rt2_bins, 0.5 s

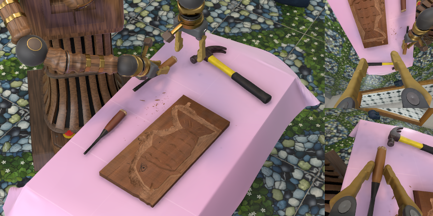R 217 276 50, -47 65 -60, 81 59 1, 24. L 436 311 322, -6 6 -100, -71 -70 0, 60. Camera 1546 -22 1386, -64 15 -75, 20 98 2

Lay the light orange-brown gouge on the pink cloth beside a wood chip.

0 126 128 116 128 128 128 255 128 128 128 128 128 128 102
